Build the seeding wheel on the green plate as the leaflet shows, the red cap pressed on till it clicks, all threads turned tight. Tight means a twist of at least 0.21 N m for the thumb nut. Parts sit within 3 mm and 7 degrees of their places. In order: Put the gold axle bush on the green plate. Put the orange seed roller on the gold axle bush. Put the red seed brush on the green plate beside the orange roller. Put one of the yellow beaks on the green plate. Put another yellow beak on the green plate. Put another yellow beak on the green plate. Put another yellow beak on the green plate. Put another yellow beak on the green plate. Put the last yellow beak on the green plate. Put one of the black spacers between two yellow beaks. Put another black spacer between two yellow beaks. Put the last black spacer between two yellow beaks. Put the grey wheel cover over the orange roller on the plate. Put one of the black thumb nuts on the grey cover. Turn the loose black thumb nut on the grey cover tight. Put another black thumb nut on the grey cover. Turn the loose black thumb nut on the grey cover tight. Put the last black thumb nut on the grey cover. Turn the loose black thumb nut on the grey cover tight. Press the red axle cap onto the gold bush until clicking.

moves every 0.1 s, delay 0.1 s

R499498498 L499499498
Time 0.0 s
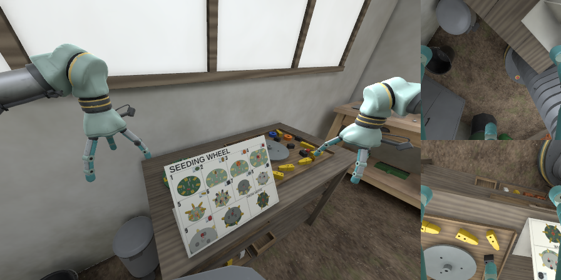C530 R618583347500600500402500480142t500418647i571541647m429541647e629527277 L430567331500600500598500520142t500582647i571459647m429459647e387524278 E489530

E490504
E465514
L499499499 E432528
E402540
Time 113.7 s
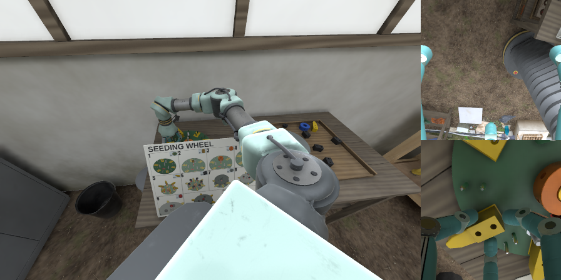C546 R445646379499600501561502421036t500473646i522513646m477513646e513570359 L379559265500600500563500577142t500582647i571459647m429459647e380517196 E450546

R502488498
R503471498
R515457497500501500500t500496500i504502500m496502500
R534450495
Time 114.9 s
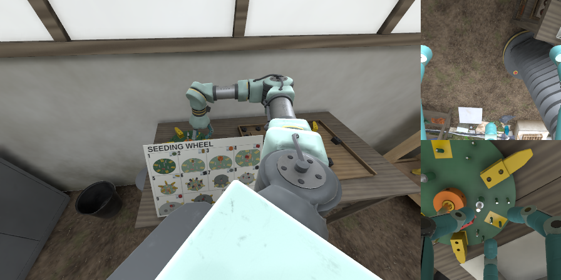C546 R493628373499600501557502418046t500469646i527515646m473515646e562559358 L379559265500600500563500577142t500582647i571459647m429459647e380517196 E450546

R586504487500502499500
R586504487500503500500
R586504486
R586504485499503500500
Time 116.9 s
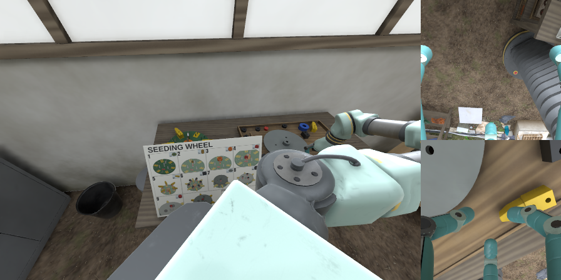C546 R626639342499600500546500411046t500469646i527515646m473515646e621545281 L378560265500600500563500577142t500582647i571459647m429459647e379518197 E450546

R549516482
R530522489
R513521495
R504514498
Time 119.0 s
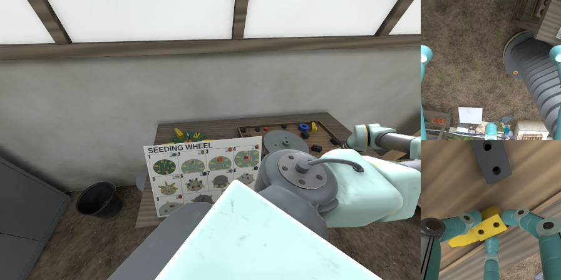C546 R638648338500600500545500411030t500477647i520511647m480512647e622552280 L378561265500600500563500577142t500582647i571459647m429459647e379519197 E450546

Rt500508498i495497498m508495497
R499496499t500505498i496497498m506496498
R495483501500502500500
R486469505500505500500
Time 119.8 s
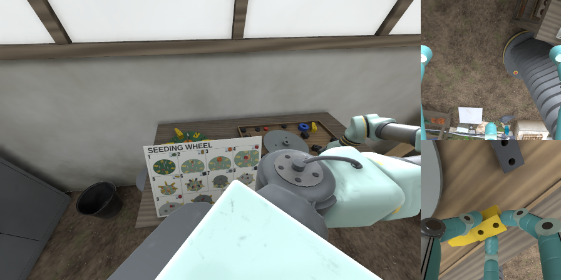C546 R626637343500600500532500405027t500479646i519511646m481512646e621544283 L378560265500600500563500577142t500582647i571459647m429459647e379518197 E450546

R418494533500528501500i494497497m508494496e494504539
R418497533500529501500t500507497e492511545
R417498533500529501500e489514550
R418498533500529500500e485515555
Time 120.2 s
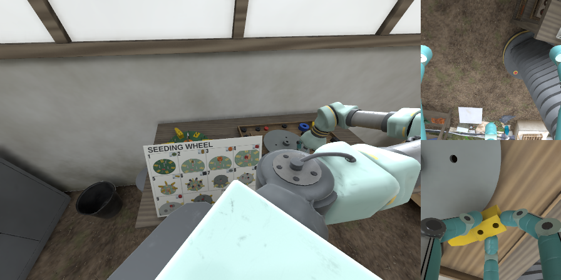C546 R601636354500600499503499400027t500479646i518511645m481512646e619546296 L378560265500600500563500577142t500582647i571459647m429459647e379518197 E450546

R417498533501529500500e481517558
R417498533501529500500e476519561
R417498533501528501500e469519565
R417498533500528501500e464518566
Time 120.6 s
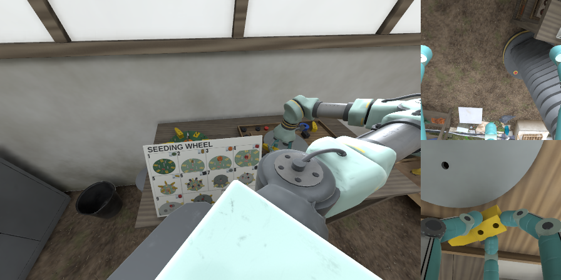C546 R574635364500600500472500404027t500480646i518511645m481512646e612551314 L378560265500600500563500577142t500582647i571459647m429459647e379518197 E450546

R418498533500528501500e457515566
R418498533500529500500e449513566
R417498534501529500500
R417498533501529500500
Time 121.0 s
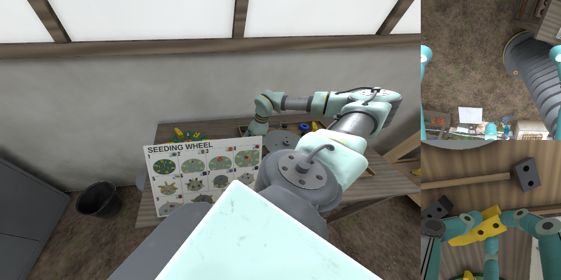C546 R548635375500600499444499417027t500480646i518511645m481512646e598555334 L379560265500600500563500577142t500582647i571459647m429459647e379518196 E450546

R417498533501529500500
R417498533501529500500
R417498533500528500500
R417498533501528501500e420503542
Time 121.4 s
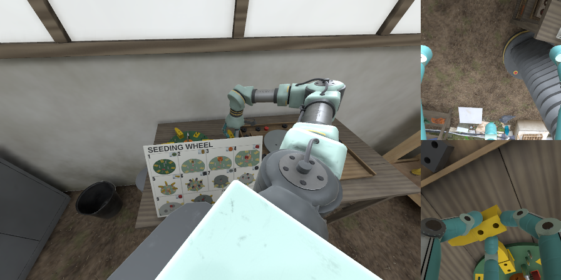C546 R522635386500600500421500439027t500480646i518511645m481512646e576557351 L379560265500600500563500577142t500582647i571459647m429459647e379518196 E450546

R417498532500528501500
R418498532501528501500
R421499531501527500500m507493496
R428501528501525500500
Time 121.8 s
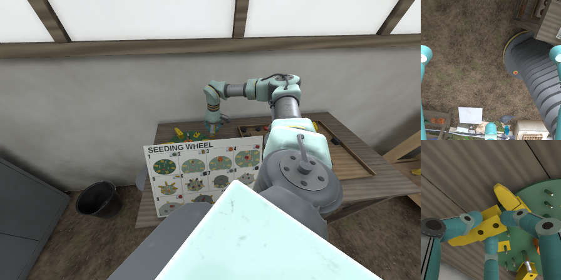C546 R496636396500600499406499466027t500480646i518511645m481512646e550559361 L379560265500600500563500577142t500582647i571459647m429459647e379518196 E450546

R444506521501519500500
R463511513501513500500
R480510507501507501500
hold
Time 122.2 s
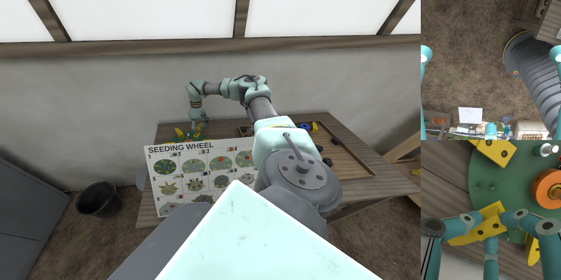C546 R478638403500600500401500486027t500480646i518511645m480511646e533562362 L379560265500600500563500577142t500582647i571459647m429459647e380518196 E450546

hold
hold
hold
hold
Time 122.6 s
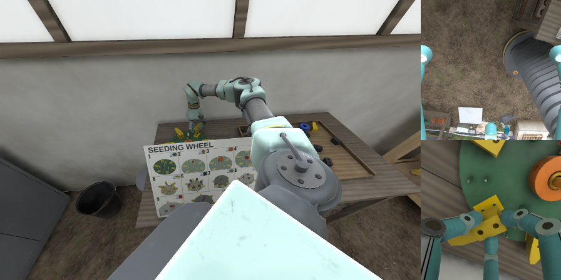C546 R477639404499600500401499487027t500480646i518511645m480511646e532562362 L379560265500600500563500577142t500582647i571459647m429459647e380518196 E450546

hold
hold
R500497498
R500497498500500499500i496497498
hold
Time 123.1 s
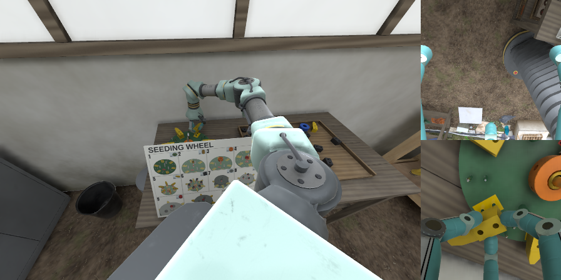C546 R477639404499600500401499487027t500480646i518511645m481511646e532562362 L379560265500600500563500577142t500582647i571459647m429459647e380518196 E450546

R500497498
hold
hold
R502499498501499500500
R503501497502498499500
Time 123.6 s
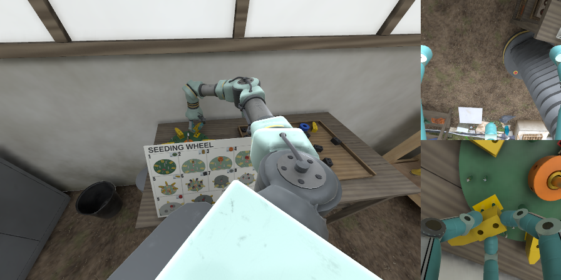C546 R477639404500600500401500487027t500480646i518511645m481511646e532562362 L379560265500600500563500577142t500582647i571459647m429459647e380518196 E450546

R503504497
R501508497
R501512498
R500514498
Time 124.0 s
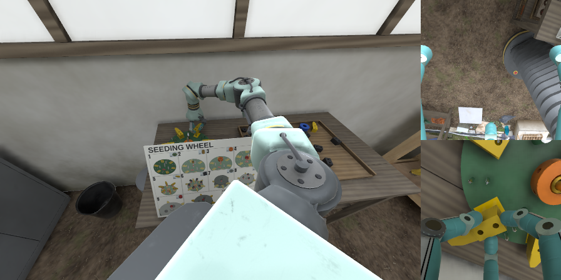C546 R477641404501600502401501486027t500480646i519511645m481511646e532563362 L379560265500600500563500577142t500582647i571459647m429459647e380518196 E450546

R500513498
R500510499
hold
hold
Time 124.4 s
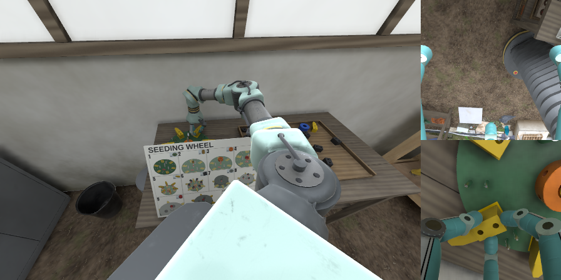C546 R477646404501600501401501486027t500480646i518511645m481511646e531566362 L379560265500600500563500577142t500582647i571459647m429459647e380518196 E450546

R500499498
hold
hold
hold
Rt500505498i497498499m506495497
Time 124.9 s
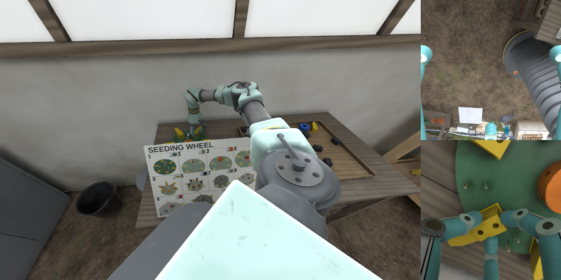C546 R477646404501600502401501486028t500479646i519511645m480512646e531566362 L379560265500600500563500577142t500582647i571459647m429459647e380518196 E450546

Rt500502499i499499499m502498499
Rt500499500i501500500m499500500
Rt500498500i502501500m498501500
Rt500497500i503502500m497501500
Rm498501500
Rt500498500i501500500
Rt500497500i501500501
Ri501501501
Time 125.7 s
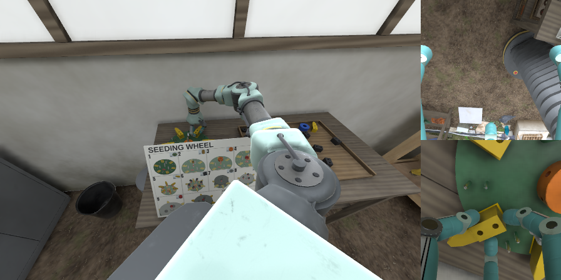C546 R477646404501600502401501486035t500474646i522512646m477513646e531566362 L379560265500600500563500577142t500582647i571459647m429459647e380518196 E450546

R500497498m499500500
R500495498
R501486499
R501475499i501500500
R501463499
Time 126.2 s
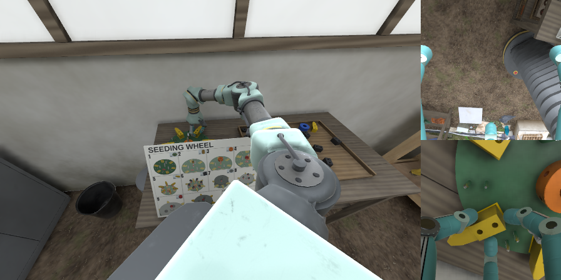C546 R477645404501600502401501486037t500473646i522513646m477513646e532564362 L379560265500600500563500577142t500582647i571459647m429459647e380518196 E450546

R500457498
R500458498
R500464498
R501476498
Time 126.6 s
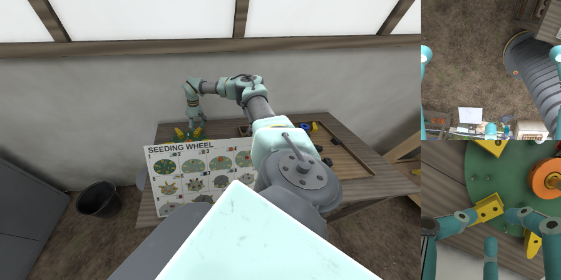C546 R477632404501600502401501485037t500473646i523513646m477513646e534558363 L379560265500600500563500577142t500582647i571459647m429459647e380518196 E450546

hold
hold
hold
hold
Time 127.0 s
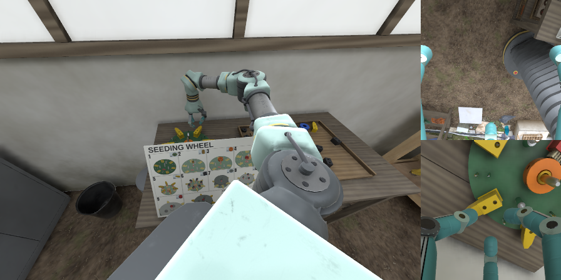C546 R477628404501600502401501486037t500473646i523513646m477513646e534557363 L379560265500600500563500577142t500582647i571459647m429459647e380518196 E450546

hold
B495496501
B487488504
B478479507
R506497499 B471471509
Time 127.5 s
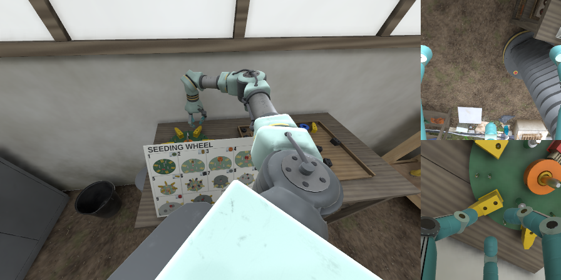C546 R479628403502600502401502486037t500473646i523513646m477513646e539556363 L380561265501600500563500577142t500582647i571459647m429459647e384518196 E450546

B463464510
B458459511
B454456513
B453455514
